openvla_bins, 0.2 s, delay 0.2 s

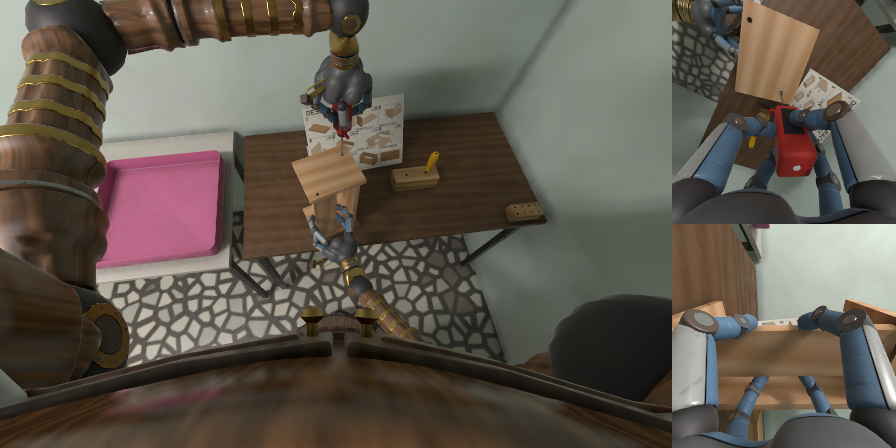R -37 -23 1015, -41 -83 39, 65 -56 -51, 100, tips 0 -62 178, 51 -13 176, -9 57 177, -58 10 177. L 16 -288 768, -1 33 94, -100 -6 1, 30, tips 0 24 175, 13 -14 171, -24 -25 175, -35 14 179. Base. Camera 1078, 0 -42 -91

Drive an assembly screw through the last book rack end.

128 128 128 128 128 128 111 128 128 128 128 128 128 128 128 128 128 128 128 128 128 129 128 128 128 19 128 128 128 128 126 128 127 128 129 128 130 129 128 128 128
